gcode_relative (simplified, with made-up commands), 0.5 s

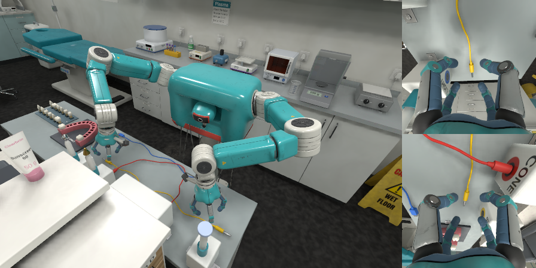R 485 -263 84, 5 -21 -98, 81 -56 16, 56, tips 0 -35 123, 34 0 123, 0 34 123, -34 0 123. L 503 243 87, 4 19 -98, -79 -60 -14, 56, tips 0 35 123, 35 0 123, 0 -35 123, -35 0 123. Base. Camera 860 376 695, -71 -36 -61, -49 87 5

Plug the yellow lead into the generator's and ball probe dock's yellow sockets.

T1 G91 G1 X-0.1 Y-9.0 Z-29.2 A0.5 B0.6 C-10.1 S55.5
T2 G91 G1 X0.1 Y25.8 Z-32.9 A-0.2 B0.4 C9.4 S56.6
